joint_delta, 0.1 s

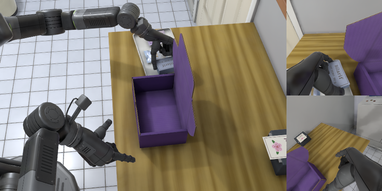R joints 113 41 -94 135 -123 91 -5, 473 -88 198, 50 57 -65, 51 -80 -31, 72, tips 15 -12 123, 16 105 124, 6 43 75, -10 40 66, -21 39 60. L joints 46 48 -25 86 62 -56 41, 634 318 50, 17 -56 -81, -96 -28 0, 54, tips 15 0 124, 15 -95 126, 6 -44 68, -10 -39 60, -21 -39 55. Torso joints 188. Base. Camera 521 -550 1013, 2 60 -80, 100 -3 0

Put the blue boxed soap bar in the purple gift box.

R500500500500500500500499t500500500i500500500m500500500r500500500l500500501 L497511506521502489514485t501487500i500511501m500500497r500500499l500500499 B500500500
